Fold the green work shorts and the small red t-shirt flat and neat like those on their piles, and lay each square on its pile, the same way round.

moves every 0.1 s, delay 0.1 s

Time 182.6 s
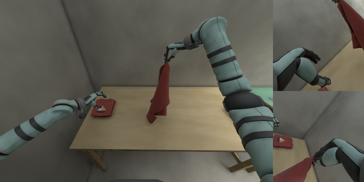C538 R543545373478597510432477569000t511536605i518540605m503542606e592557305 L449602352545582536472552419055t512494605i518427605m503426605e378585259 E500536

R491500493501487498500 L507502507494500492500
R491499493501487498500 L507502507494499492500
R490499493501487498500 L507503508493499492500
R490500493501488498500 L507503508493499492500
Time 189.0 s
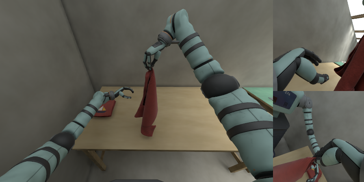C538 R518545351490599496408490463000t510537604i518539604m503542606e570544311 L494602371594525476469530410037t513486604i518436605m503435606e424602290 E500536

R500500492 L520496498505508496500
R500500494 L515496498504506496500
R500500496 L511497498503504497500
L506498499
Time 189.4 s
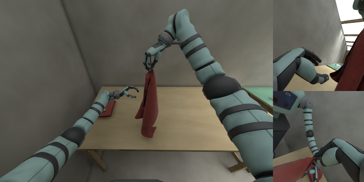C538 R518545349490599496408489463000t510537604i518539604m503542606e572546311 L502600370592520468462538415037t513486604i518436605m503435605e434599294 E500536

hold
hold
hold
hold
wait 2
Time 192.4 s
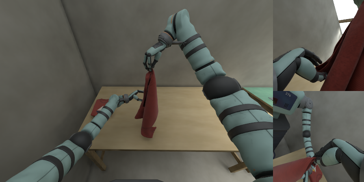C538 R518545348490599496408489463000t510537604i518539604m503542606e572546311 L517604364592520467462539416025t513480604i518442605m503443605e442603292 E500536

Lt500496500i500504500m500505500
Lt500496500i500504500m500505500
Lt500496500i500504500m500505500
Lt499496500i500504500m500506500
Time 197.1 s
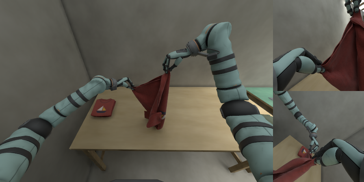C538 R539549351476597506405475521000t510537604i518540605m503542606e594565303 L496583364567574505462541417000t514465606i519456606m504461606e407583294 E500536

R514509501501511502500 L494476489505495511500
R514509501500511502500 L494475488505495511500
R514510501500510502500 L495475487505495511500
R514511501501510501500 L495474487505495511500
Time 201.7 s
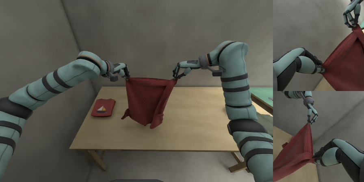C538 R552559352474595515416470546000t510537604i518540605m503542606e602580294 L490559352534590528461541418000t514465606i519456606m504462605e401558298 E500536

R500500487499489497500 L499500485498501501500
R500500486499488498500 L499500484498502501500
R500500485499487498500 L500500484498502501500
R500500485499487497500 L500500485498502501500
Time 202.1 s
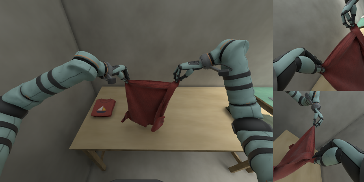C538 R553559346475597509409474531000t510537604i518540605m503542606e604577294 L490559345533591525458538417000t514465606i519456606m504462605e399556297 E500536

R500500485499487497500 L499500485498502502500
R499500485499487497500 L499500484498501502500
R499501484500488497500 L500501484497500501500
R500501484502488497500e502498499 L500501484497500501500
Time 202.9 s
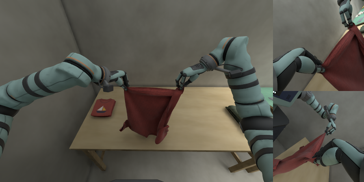C538 R552560333483598506402483494000t510537604i518539605m503542606e608573292 L490560332530594518456531416000t514465606i519456606m504462605e397551295 E500536

R500503483504489497500 L500502485498499501500
R500503484504490497500 L500502487498499501500
R500502487503492498500 L500502489
R500502491502494498500 L500501492499500501500
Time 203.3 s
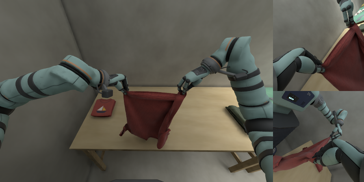C538 R552561326486598510403488478000t510537604i518539605m503542606e610573291 L490561326528594516456528415000t514465606i519456606m504462605e396549294 E500536

R500501494 L499500495
hold
hold
hold
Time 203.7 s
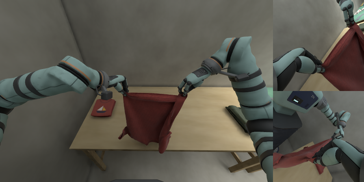C538 R552561324486599510404490474000t510537604i518539605m503542606e611572290 L490561325528595516456527414000t514465606i519456606m504462605e396548294 E500536

hold
hold
L500500499
hold
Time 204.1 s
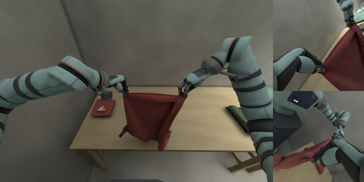C538 R552561324486599510404489474000t510537604i518539605m503542606e611572290 L490561325528595516456527414000t514465606i519456606m504462605e396548294 E500536

hold
hold
hold
hold
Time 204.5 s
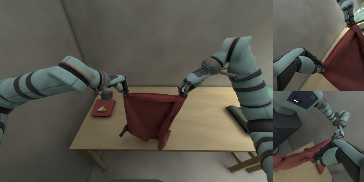C538 R552561324486599510404489474000t510537604i518539605m503542606e611572290 L490561325528595516456527414000t514465606i519456606m504462605e396548294 E500536

hold
hold
hold
hold
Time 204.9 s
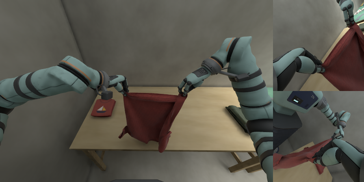C538 R552561324486599510404489474000t510537604i518539605m503542606e611572290 L490561325528595516456527414000t514465606i519456606m504462605e396548294 E500536

hold
hold
hold
hold
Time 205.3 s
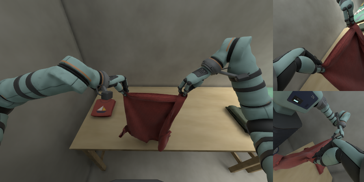C538 R552561324486599510404489474000t510537604i518539605m503542606e611572290 L490561325528595516456527414000t514465606i519456606m504462605e396548294 E500536

hold
hold
hold
hold
hold
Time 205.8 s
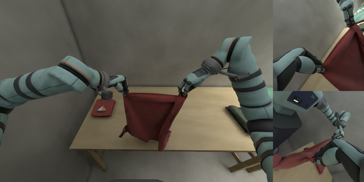C538 R552561324486599510404489474000t510537604i518539605m503542606e611572290 L490561325528595516456527414000t514465606i519456606m504462605e396548294 E500536

hold
hold
hold
R500497493 L499497495499502501500
R499494487500502499500e503499498 L499494490497504502500
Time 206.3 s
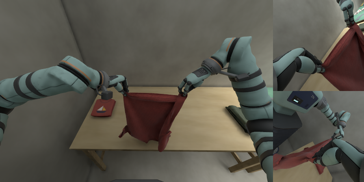C538 R552561324486599510404489474000t510537604i518539605m503542606e611572290 L490561325528595516456527414000t514465606i519456606m504462605e396548294 E500536

R499493482501504499500 L500493486495506503500
R500494477501505499500 L500493483494507504500
R500497474500505499500 L500495481493508505500
R500501473499504499500 L501498478492509505500
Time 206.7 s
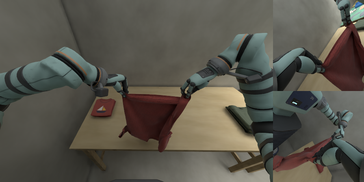C538 R552558317488599512403491479000t510537604i518540605m503542606e614571287 L490558319524597507448519417000t514465606i519456606m504462605e396543293 E500536

R500507472499503499500e510508486 L500503475493508505500
R500514473500503499500 L500509473494507505500
R499519482500502499500 L500514477494506505500i495528484
R500523492 L500519483495505504500e502509503
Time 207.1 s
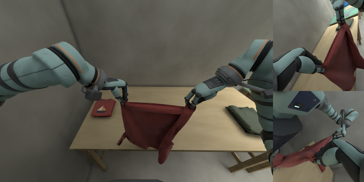C538 R552561306490599513401492485000t510537604i518540605m503542606e618574281 L490560309517598494437506423000t514465606i519456606m504461605e396540293 E500536

R500526499 L500525492497503502500e502519504
R500527503 L500528500e498521502
R500524507 L499526505e498519500
R500520511 L499524508500499500500e498519500
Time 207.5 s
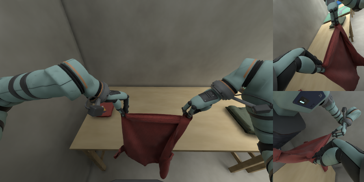C538 R552572305491599513401493485000t510537604i518540605m503542606e618584277 L491570305513598489433500425000t514465606i519456606m504461605e397546295 E500536

R500517517 L499520514501497500500e498518500
R501517522 L499518520502497499500e500519500
R500516525 L499517524502497499500e501520500
R500516526501501499500 L499517526
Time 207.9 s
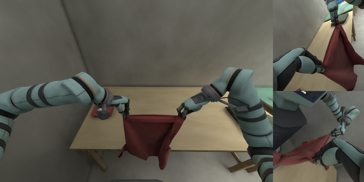C538 R552581313491599512401492485000t510537604i518540605m503542606e613591277 L490580311514598490436501423000t514465606i519456606m504461605e397554295 E500536

R500516524 L499516526501498499500
R501516522e485511506 L500517525501497499500
R501516521501502500500 L499518523502497500500
R500518520500503500500 L499519521502497500500
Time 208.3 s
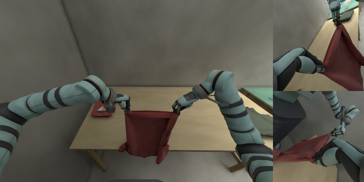C538 R552588324491599512401493486000t510537604i518540605m503542606e607595280 L491587323516598491438502421000t514465606i519456606m504461605e398562295 E500536

R500518520500503499500 L499519521
R500517520501503499500 L499519521501498500500
R500517519501503500500 L499519520501497499500
R501518519501504500500e482512503 L499519520
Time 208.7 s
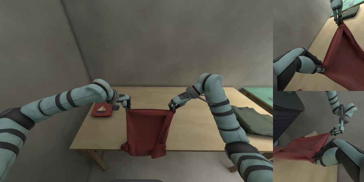C538 R552596333492599512401493490000t510537604i518540605m503542606e601600282 L490596333516598492441503419000t514465606i519456606m504461605e400569295 E500536

R501518519501504499500e480511504 L500519521501498500500
R500518519501503499500 L499519521501497500500
R500518520501504499500 L499518521
R501518520500505500500 L500518521502498500500
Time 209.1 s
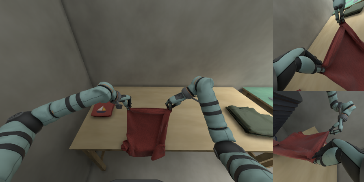C538 R552605342492599513400493494000t510537604i518540605m503542606e593604284 L490604342517598493444504417000t514465606i519456606m504461605e403575295 E500536

R501517520500507500500 L499519521502497501500
R500517520500508499500 L499519521
R500517520499508499500e480503506 L499518521501498501500
R501517520499509500500 L499518522501497501500
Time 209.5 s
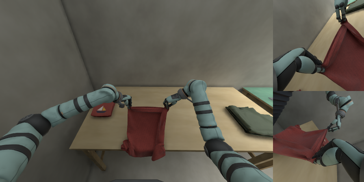C538 R552613352493599512400493504000t510537604i518540605m503542606e585606286 L490612352516598495446504416000t514465606i519456606m504462605e407579296 E500536

R500517520500509500500 L500518522
R500516520500508499500t508535479 L500517521502498501500
R500515519499508499500 L499516520502498501500
R501514517500508500500 L499515518501498501500
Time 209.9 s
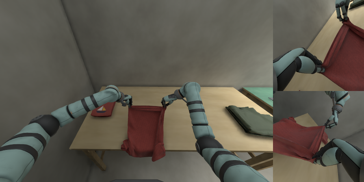C538 R552621361494599511402493516000t510537604i518540605m503542606e578605289 L490620361515599496448504414000t514465606i519456606m504462605e413582298 E500536

R501511514500506500500 L499512515501498501500
R501507510500505499500 L499509511
R501503505
L499501501501499500500
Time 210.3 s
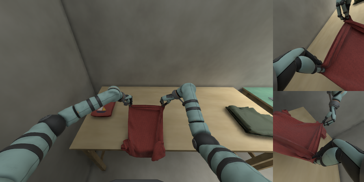C538 R552626367496599509403493525000t510537604i518540605m503542606e575603291 L490626368514599497450504413000t514465606i519456606m504462605e418584299 E500536

hold
hold
R500500499
hold
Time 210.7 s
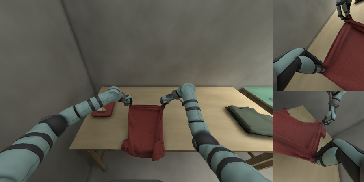C538 R553626368496599510404494526000t510537604i518540605m503542606e575603291 L490626369515599497451505413000t514465606i519456606m504462605e418584299 E500536

hold
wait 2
B505500500
B518500500
B532499500
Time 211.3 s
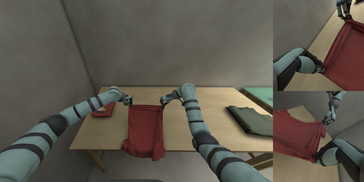C538 R552626369496599510404494526000t510537604i518540605m503542606e575603292 L490626369514599498451505413000t514465606i519456606m504462605e418584300 E500536

B541499499
B544499499
B542500500
B533500500
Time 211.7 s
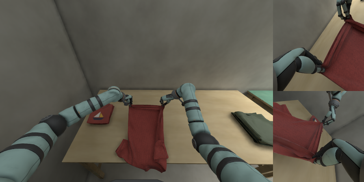C538 R552627368496599510404494526000t510537604i518540605m503542606e575603287 L490627368514599497451505413000t514465606i519456606m504462605e418584295 E500536

B519500499
hold
hold
hold
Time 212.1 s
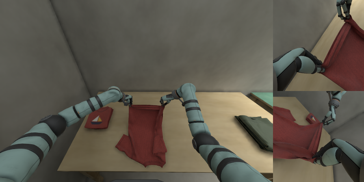C538 R552626367496599510404494526000t510537604i518540605m503542606e575604290 L490626368515599497451505413000t514465606i519456606m504462605e418584298 E500536

hold
hold
hold
hold
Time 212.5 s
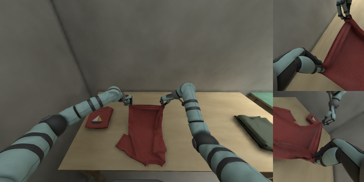C538 R552626368496599510404494526000t510537604i518540605m503542606e575603291 L490626369514599497451505413000t514465606i519456606m504462605e418584299 E500536

hold
hold
R500502500e504501500 L500503500
R500509500e512506500 L500509500e501511500
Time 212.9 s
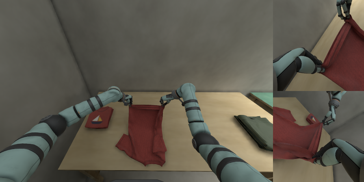C538 R552626368496599510404494526000t510537604i518540605m503542606e575603291 L490626369515599498451505413000t514465606i519456606m504462605e418584299 E500536

R500517499e517514500 L500517499e500521501
R500523499e518519500 L500523499e500527501
R500526500500500500500e517520500 L500526499499500500500e500528502
R501524500e515519501 L500524499e499526502
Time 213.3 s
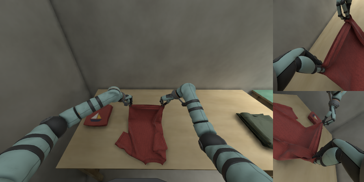C539 R552628366497599510404494526000t510537604i518540605m503542606e581602288 L490628366514599497451505413000t514465606i519456606m504462605e418585297 E500536

R501520499e514519502 L499520499e497524503
R500518498e513519502 L499518499e496523503
R500518499e514518502 L500518499e497523503
R500518499e516516503 L500518499e497523504
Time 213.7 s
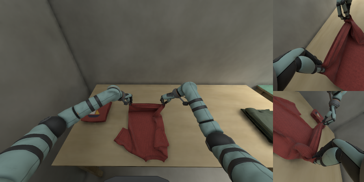C541 R553627361497599510403494525000t510537604i518540605m503542606e587600285 L490628362515599496451504413000t514465606i519456606m504462605e418586294 E500536

R500515499e518514503 L499515499e496522504
R500508499e519509504 L499508499501500500500e495519505
R500500499e514500503 L500501499
Re506496501
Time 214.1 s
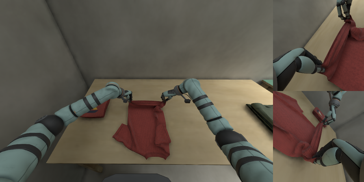C543 R552623357497599510404494526000t510537604i518540605m503542606e595597281 L490623357515599497451505413000t514465606i519456606m504462605e416586291 E500536

hold
hold
hold
hold
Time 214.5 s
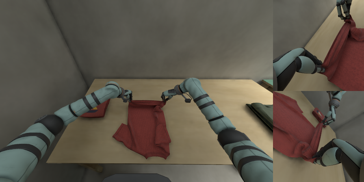C543 R553623357496599510404494526000t510537604i518540605m503542606e597596282 L491623358515599497451505413000t514465606i519456606m504462605e416587292 E500536

R500501501500502500500 L499502502
R500502503500505500500 L499503505500499501500
R499503506499508500500 L499505508500497502500
R499505508499510500500 L499507511499496502500
